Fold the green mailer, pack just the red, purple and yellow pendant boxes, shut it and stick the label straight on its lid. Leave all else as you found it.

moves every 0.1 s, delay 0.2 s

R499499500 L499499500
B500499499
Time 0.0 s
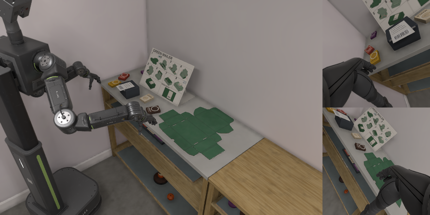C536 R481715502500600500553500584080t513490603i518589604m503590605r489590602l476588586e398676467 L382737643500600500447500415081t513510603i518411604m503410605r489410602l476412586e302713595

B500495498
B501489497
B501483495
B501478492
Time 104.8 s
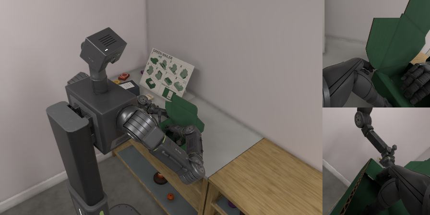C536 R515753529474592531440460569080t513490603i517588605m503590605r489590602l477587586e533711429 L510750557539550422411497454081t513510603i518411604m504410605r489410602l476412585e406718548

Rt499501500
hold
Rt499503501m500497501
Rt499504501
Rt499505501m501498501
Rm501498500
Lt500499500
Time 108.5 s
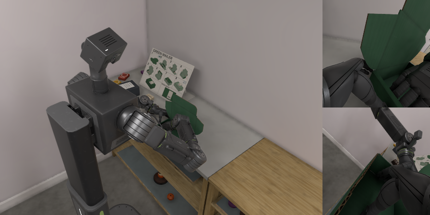C536 R509757535497600504436495576080t512489603i518591604m504586606r489592601l477587586e536707444 L512750556536550421410496456081t509514601i518411604m504410605r489410602l476412585e409718548

Ri499503499m497523491r500499500 Lt516492502
Rm497524490 Lt517492502
R496500504i500502499 L503502493
R498499501m497525490r500499501 L501502495t518492502
R501498498 L498501497
R503498495i500499501m497524490 L497501499t517492502
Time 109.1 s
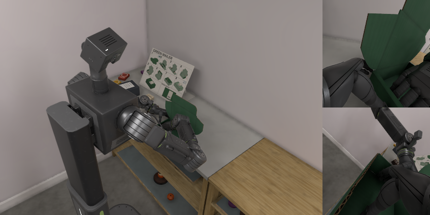C536 R509757534497600504436495576080t512489603i517592603m504587606r489591602l477587586e536707444 L512750556536550421410496457081t509513601i518411604m504410605r489410602l476412585e409718548

R505496493i500497501 L495500502
R508494491498504499500 L488499508500497499500t511494501
R511492489497510499500m497511494 L479497514501498498500t508495501
R514488486497515499500m498504498 L466494514501501497500t501498500
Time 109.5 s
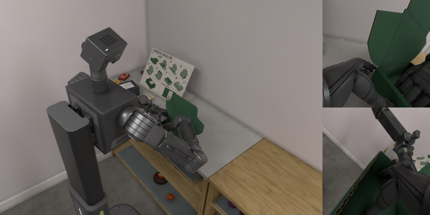C536 R510757532497600504435495576080t512489603i517589604m503601601r490590602l477587586e536707442 L510750557537550422411497455081t521510603i518411604m504410605r489410602l476412585e407718548

R516485483496518501500m502487506 L457488509501505498500t493503500
R515481482495519505500i501503499m503483508 L456479495501509499500t490504500
R512480483495519509500m503483506 L460471482500511499500t491504500
R510479484495518512500m501490503 L469465472499513500500t493502500e470486508
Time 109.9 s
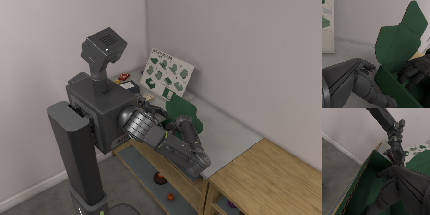C536 R516752527498600500451499587080t512489603i517586605m502603600r490590603l477587586e539705436 L498747561536550421409499458081t521508603i518411604m504410605r489410602l476412585e399717549

R509479485495518513500 L479463466499514500500
R508480485495517514500 L493471457498516502500
R506482484495515514500 L505482449497517503500
R502486483495512516500 L513493445496518505500
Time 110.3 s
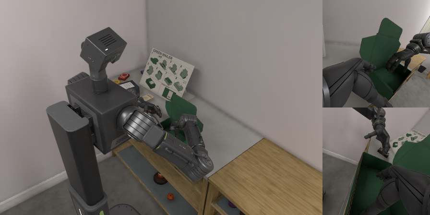C536 R519745522483598496472499596080t512489603i518588605m503590605r490590603l477587586e541703429 L488735552524550417404499472081t513511603i518411604m504410605r489410602l476412585e388713551

R498489483496510519500 L517500447496517506500
R495492483496508521500 L518510458497516508500
R494493483496507521500 L518518469499514509500
R493494482496506521500 L513520482500510507500
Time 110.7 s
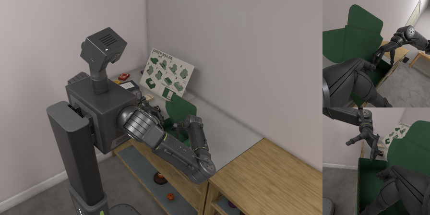C536 R519740516462592494487501599080t512489603i518588605m503590605r490590603l477587586e541701422 L492733533503547412401493493081t513511603i518411604m504410605r489410602l476412585e393714552

R492494482496506521500 L506517491500505504500
R492493482496507521500 L501511497
R492494483495507521500
R494498487495507521500 L499501500501500500500
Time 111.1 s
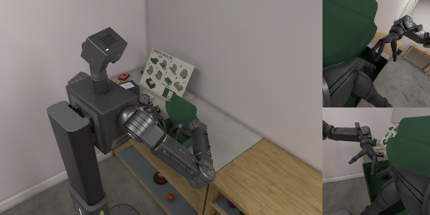C536 R516737510439579494494503600080t512489603i518588605m503590605r490590603l477587586e540701416 L495740527489546412401484504081t513511603i518411604m504410605r489410602l476412585e404716551

R496503492494507521500
R498507498493507520500
R499511501493506518500
R499513502495504513500
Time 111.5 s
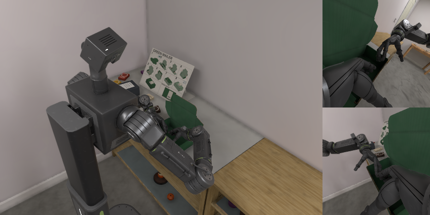C536 R514736506420560496502509600080t512489603i518588605m503590605r490590603l477587586e538702411 L495741527489546412401484504081t513511603i518411604m504410605r489410602l476412585e405716551

R498514500497502507500
R498512500499501503500 L499503499
R498511500 L499506498
R498510500 L499509497
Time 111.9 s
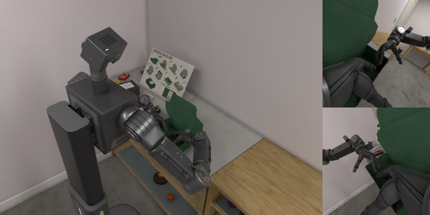C536 R513740506412547497505516599080t512489603i518588605m503590605r490590603l477587586e535705413 L495741527489546412401484504081t513511603i518411604m504410605r489410602l476412585e405716551

R497510500 L499510497
R497512500 L500512497
R497514500 L500514498
hold
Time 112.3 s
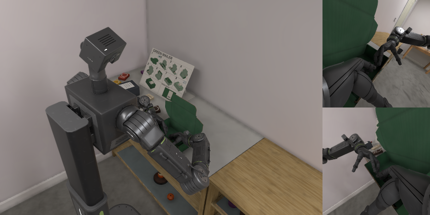C536 R513743506412548498505515599080t512489603i518588605m503590605r490590603l476587586e534706414 L495743526489549413401485504081t513511603i518411604m504410605r489410602l476412585e405716551

L499511499
hold
Rl500502499
hold
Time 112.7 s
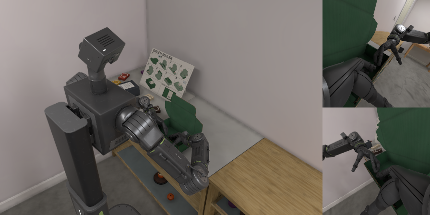C536 R513744506415552498506513599080t512489603i518588605m503590605r490590603l476587586e534706414 L496744526490552415401486504081t513511603i518411604m504410605r489410602l476412585e405716551

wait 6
Rl501499500
hold
hold
Rl500501499
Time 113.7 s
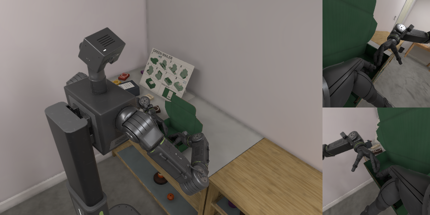C536 R513744506415553498506513599080t512489603i518588605m503590605r490590603l476589585e535706414 L496744526490553416401486504081t513511603i518411604m504410605r489410602l476412585e405716551

Rl499502499
Rl499503499
Rl500499501
Rl501497502
hold
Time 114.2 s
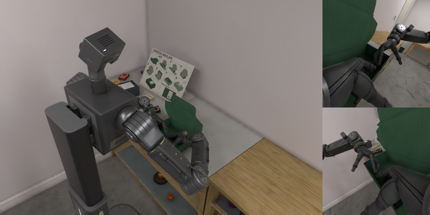C536 R513744506415553498506513599080t512489603i518588605m503590605r490590603l476590584e535706414 L496744526490552415401486504081t513511603i518411604m504410605r489410602l476412585e405716551

R499505500l501497502 L498505501
R500494501 L495493503
R501483503498500507500l500499500 L491481508493499502500e489490512
R504476506500500502500l500501499 L488473517496495500500e481483519
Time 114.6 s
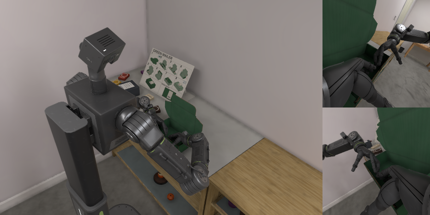C536 R513744506415552498506514599080t512489603i518588605m503590605r490590603l477586587e535706414 L495744526489552415401486504081t513511603i518411604m504410605r489410602l476412585e405716551

R505475508502499494500l500502499 L486472526500491498500
R506483509504497487500l499504498 L486479534505486496500
R508491511505496483500 L487487539507483495500
R510498513505496481500 L490492543509481495500
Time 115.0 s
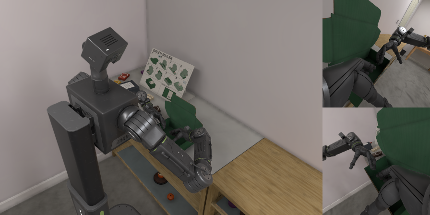C536 R515736509416554497505514599080t512489603i518588605m503590605r490590603l477585587e537704414 L492735533495551414401486497081t513511603i518411604m504410605r489410602l476412585e399712556

R511500514505496480500 L491494544509480495500
R511500513505496480500 L491495543510480495500
R510500513505495480500 L491495542510481495500
R508501512505495479500 L493495541511481495500
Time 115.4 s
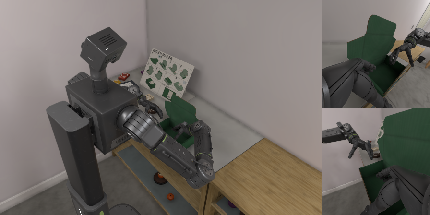C536 R519736514431572497503507600080t512489603i518588605m503590605r490590603l476588586e540702417 L489732549518559422404494473081t513511603i518411604m504410605r489410602l476412585e388707558

R507503512505495479500 L500497539511482495500
R504507510504494480500 L516500534510484497500
R500511508504492481500 L530503523508488498500
R497514506503491481500e502500510 L534504504506493499500
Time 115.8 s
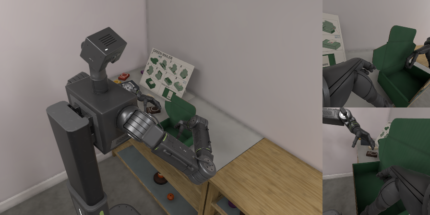C536 R523737518451587498497501600080t512489603i518588605m503590605r490590603l476588586e541701421 L489731564538567437413504452081t513511603i518411604m504410605r489410602l476412585e380704558

R496516506503491481500 L529503489
R494517505503491481500 L517501486
R494516505503491481500
R494514504502492484500
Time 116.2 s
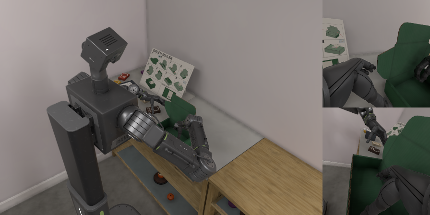C536 R523743521473596497486499599080t512489603i518588605m503590605r490590603l476588586e542701425 L500733566544570444417509445081t513511603i518411604m504410605r489410602l476412585e388707558

R495513505502493487500
R496515507502494490500
R496519509503494493500
R496522510503495495500 L500500499
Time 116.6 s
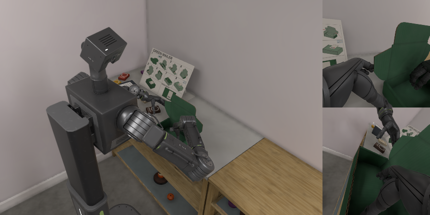C536 R522748523493600498476500597080t512489603i518588605m503590605r490590603l476588586e541703427 L501733565544570445417509445081t513511603i518411604m504410605r489410602l476412585e390708557

R496522509503495496500
R497519505
R498515501
R499511499
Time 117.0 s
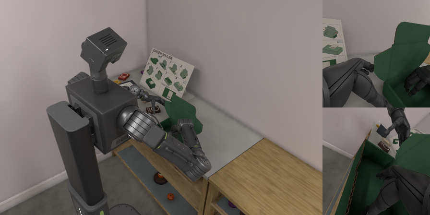C536 R521756527499600501470498595080t512489603i518588605m503590605r490590603l476588586e539705431 L501733565544570445417509445081t513511603i518411604m504410605r489410602l476412585e390708557

R499508499
hold
R500507499m500500501
R500507499t501501501
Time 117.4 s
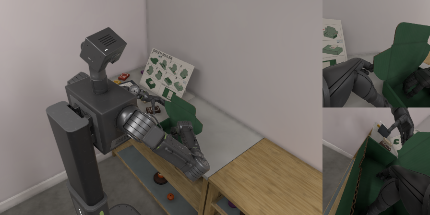C536 R521758527500600503470497595080t512489603i518588605m503590604r490590603l476588586e537707431 L501733565544570445417509445081t513511603i518411604m504410605r489410602l476412585e390708557

Rm500501502
Rt501502501m500501502 L500500500
L498500498
Rt501502501 L493500494
L486500489
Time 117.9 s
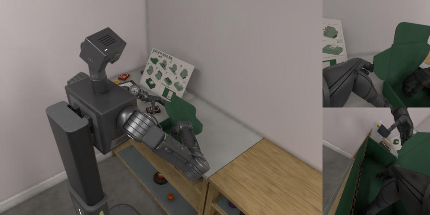C536 R521758527500600504470496595080t513488603i518588605m504589605r490590603l476588586e537707431 L501733565544570445417509445081t513511603i518411604m504410605r489410602l476412585e390708557

L482500483
Rt500503501m499502501 L482500478
L487499473
L493499471i500502501
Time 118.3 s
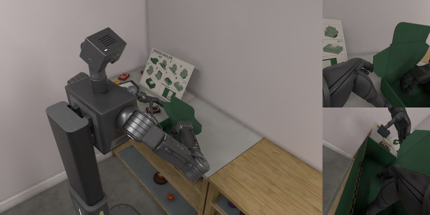C536 R521758527500600504469496595080t513489603i518588605m504589605r490590603l476588586e537707431 L496733561544571445417509445081t513511603i518410604m504410605r489410602l476412585e383708555

L501499469
Rm499503501 L508500470500500500500
L517500474500498500500i503504502
Rt501504501m499503501 L524500480500497500500
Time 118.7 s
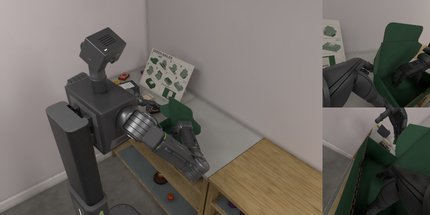C536 R521758527500600504469496595080t513489603i518588605m504589605r490590603l476588586e537707431 L493733552545571445417509444081t513511603i515409603m504410605r489410602l476412585e381709552

L529500485500494500500i503504502
Rm499503501 L531500490500492500500i503504501
L532500495500490500500i503502501
L531500499500490500500i503499500
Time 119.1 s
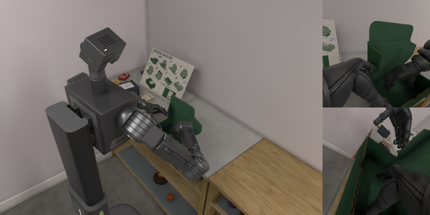C536 R521758527500600504469496595080t512489603i518588605m503589605r490590603l476588586e537707431 L500733545547571447420509441081t513511603i517412604m504410605r489410602l476412585e387716547

L528500503500490500500i502496499
L522500506500492500500i499496499m500498500
L514500505i498497499
hold
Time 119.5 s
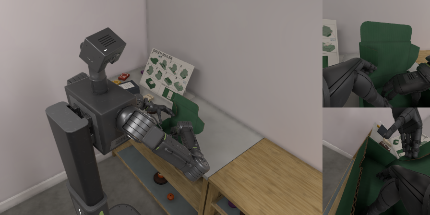C536 R521758527500600504469496595080t512489603i518588605m503590606r490590603l476588586e537707431 L511733544553570453428508431081t513511603i520414605m503412605r489410602l476412585e398722539

Rm500502500 Lm500496499
Lr501497499
Rt502503501 Lm501495499r501496498
hold
Rt502504501 Lm501495499r501496498
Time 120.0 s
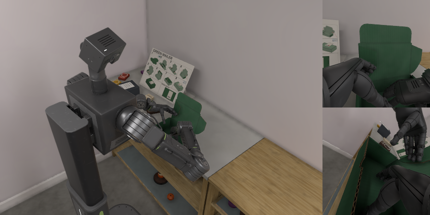C536 R521758527500600503470497595080t512490603i518588605m503590605r490590603l476588586e537707431 L514732545555571456431509428081t513511603i518411604m503412606r489412602l476412585e402724537

L499501500m501494499r501496499
Rm501501500 L491501498500504500500r500495499
Rt502505501 L481501496500507500500r500496499
Rt502504500 L472501498500511500500
Rt501503500 L467500501500512500500m500497499r500501500
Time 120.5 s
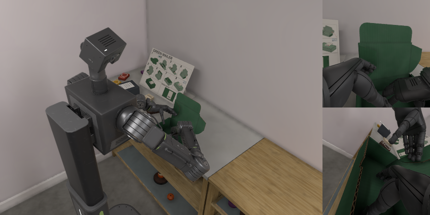C536 R521758527500600503470497595080t513490603i518588605m503591605r490590603l476588586e537707431 L513733544554570454430509429081t513511603i518411604m504410605r490408602l476412585e401724538

L465500507500512500500r500502501
Rm500500501 L465500513500511500500m499502500r500502501
Rt501504501m500499501 L466500519500509500500m499504501
L466500521501507501500
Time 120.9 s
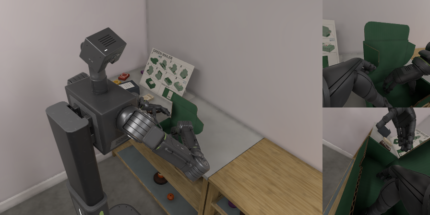C536 R521758527500600503470497595080t513490602i518588605m503591605r490590603l476588586e538707432 L501733544548571448421509440081t513511603i518411604m504406604r490409602l476412585e390718545

L466500519503507501500
L468500514504506501500
L479500508503504501500
Rm501499502 L490500503502502501500
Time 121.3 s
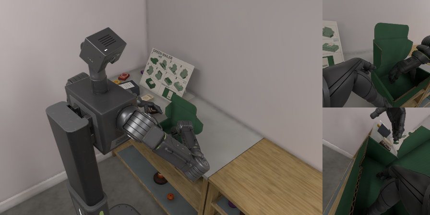C536 R521758527500600503470497595080t513489602i518588605m503590605r490590603l476588586e538707432 L489733551542572445415510448081t513511603i518411604m503410605r490409602l476412585e378707553

Rt501504501
hold
Rt500504501
R498508499498500500500
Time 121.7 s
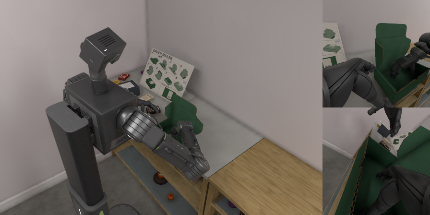C536 R521758527500600503470497595080t513490602i518588605m503590605r490590603l476588586e538707431 L485733552540574446414510450081t513511603i518411604m503410605r490409602l476412585e373702555

Rm500498501
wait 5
Rm501498502
hold
R499507498
R500499495499504502500 L502500496503503500500
R501487492499508505500 L505501491507506500500
R502471487501513508500m501496501 L508501484512509501500
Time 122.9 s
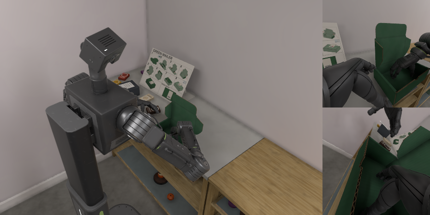C536 R521758527500600503470497595080t513490603i518588605m503590605r490590603l476588586e537707431 L485733552540574446414510450081t513511603i518411604m503410605r490409602l476412585e373702555

R504456483502517509500t500499500m500499499 L510500478516511501500
R506454479503518511500t500497500m499501498 L511499475518513501500
R509459478503518513500 L511500475518514501500
R515471477504517515500t500498500 L512501476518514502500
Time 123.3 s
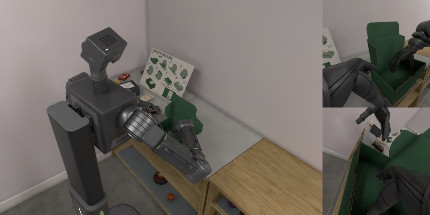C536 R522750524493600505483494598080t513493603i518588605m504588607r490590603l476588586e538705425 L487734548534581452410515460081t513511603i518411604m503410605r490409602l476412585e376704555

R520482477504516516500m500501500 L514503477518514503500
R523490476504515517500 L518504478518514504500
R524492476504515517500 L522505480517514505500
R524493476504515517500 L525507482517514506500
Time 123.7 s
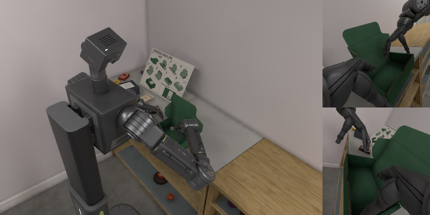C536 R526738516478597512506489599080t513489603i518588605m503589605r490590603l476588586e540700413 L492734540526591466404520480081t513511603i518411604m503410605r490409602l476412585e384708556

R523493476505515517500 L526508483517514507500
R523494476505515517500 L526510487516515508500
R523494476505515517500 L527513494515515508500
R523494476504515517500 L525515500512513508500
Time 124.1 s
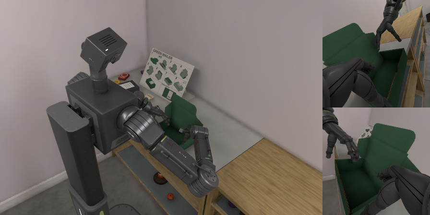C536 R534735508461589523527487595080t513489603i518588605m503590605r490590603l476588586e540694402 L500737534514598483401515501081t513511603i518411604m503410605r490409602l476412585e399711556

R523494477504514517500 L521516504509511508500
R523494479505514516500 L517519504506509505500
R524495483505514514500 L514523501503508502500
R524498499503514508500 L512528499501507499500
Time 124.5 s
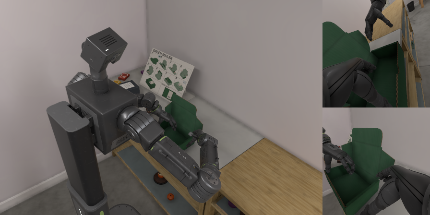C536 R543733500448578536547490588080t513489603i518588605m503590605r490590603l476588586e539686392 L509743533502600497402503519081t513511603i518411604m503410605r490409602l476412585e414711557

R524501518501512502500 L511532498500507498500
R512502531500509498500 L508529499500505498500
R497502533500505497500 L504523499
R489501523 L500516500
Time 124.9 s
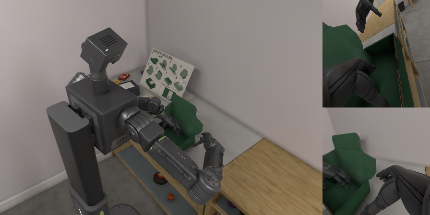C536 R552732499447569548562493578080t513489603i518588605m503590605r489590603l476588586e538685391 L514752533501600500404501529081t513511603i518411604m503410605r490409602l476412585e419712556

R490500511 L498511499
L497509499
hold
Lm501500501
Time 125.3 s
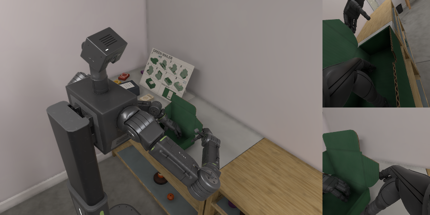C536 R551733508451571551565491576080t513489603i518588605m503590605r489590603l476588586e539690397 L516758533503600500405503531081t512511603i518411604m503410605r490409602l476412585e420713554

Lt502499500
Lm502500501
Lt502498501
R495499496 Lm501500502
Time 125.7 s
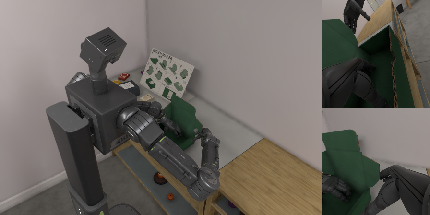C536 R550733508451571551565491576080t513489603i518588605m503590605r489590603l476588586e539691397 L516758533504600500405503531081t512512603i518411604m503411604r490409602l476412585e420713554

R489499490
R482500485
R477500484
R473500488i500501500 Lt502498501
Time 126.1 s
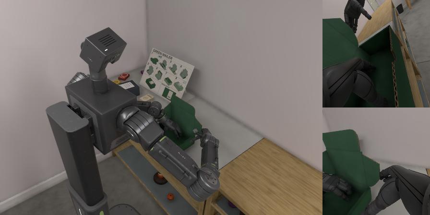C536 R549733507451571551565491576080t513489603i518588604m503590605r489590603l476588586e539690396 L516758533504600500405504531081t512511603i518411604m503411605r490409602l476412585e420713554

R470499493
R469499501
R470499509i501496502 Lt502497501m501499502
R474499517500501500500i502495502
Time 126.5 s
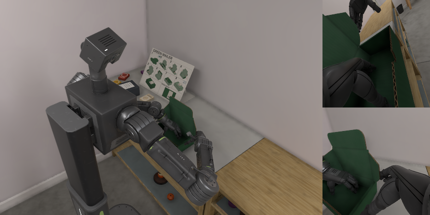C536 R540733502451571551565491575080t513489603i516593603m503590605r489590603l476588586e537688390 L516758533504600500405504531081t513511603i518411604m503411605r490409602l476412585e420713554

R480499523500502500500i503494502 Lm501499501
R486499528501505500500i503495502
R492500531501507500500i503498501 Lm501499501
R497500532500509500500i503501500
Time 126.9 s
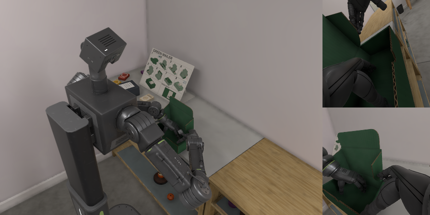C536 R531733506451571551566492574080t513490603i516589604m503590605r489590603l476588586e531697392 L516758533504600500405504531081t513511603i518411604m503410606r490409602l476412585e419713554

R501500532500511500500i502503499
R505500529500511500500i502503499 Lm501499501
R508500525500509500500i501504499
R507500517i499503499
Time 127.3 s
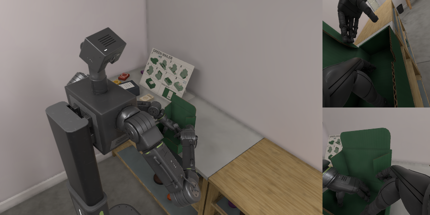C536 R530733517457571556574491567080t513489603i519585605m503589605r489590603l476588586e524711402 L516758533504600500405504531081t513511603i518411604m503410606r490409602l476412585e420713554

R504500509500502500500
Rr500501499
Rm501503500 Lt502497501
Rr500503499
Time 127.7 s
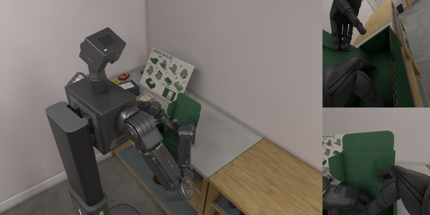C536 R532732524462570560579491561080t513489603i519589604m503588606r489588603l476588586e520716410 L516758533504600500405504531081t513510603i518411604m503410605r490409602l476412585e420713554

Rm501504499 Lm502500500
Rm502504499r501503499
R500501500r501504499 Lt503497501
R497501494500497500500m502505499 Lt503496501
R494500486500495500500r500504498e509487482
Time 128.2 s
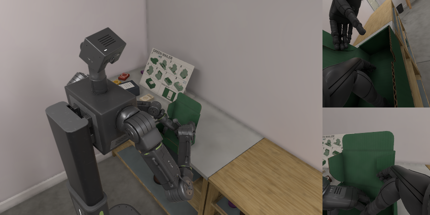C536 R532733524462570560579491560080t513489603i518589604m503588606r490588603l476588586e520716410 L516758533503600500405503531081t512510603i518411604m503410605r490409602l476412585e420713554

R493500476500491499500m500504499
R495500468500488500500r499500500 Lt502495501m501501502
R500500465500487500500r500499501
R505500464500488500500m499499500r500498501
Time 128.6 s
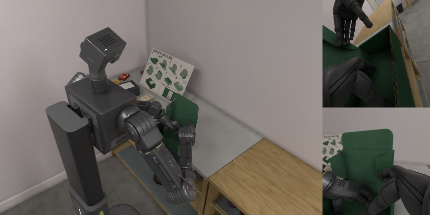C536 R530733519459571557575491565080t513489603i518589604m505591605r490592601l476588586e522713405 L516758534503600500405503531081t513511603i518411604m504410605r490409602l476412585e420713554

R512500464499491500500m499498500 Lt502494502
R516500464499493499500m499497501 Lt502494501
R516500464499493498500 Lt502495501m501502501
R512501464498493496500 Lt502496500
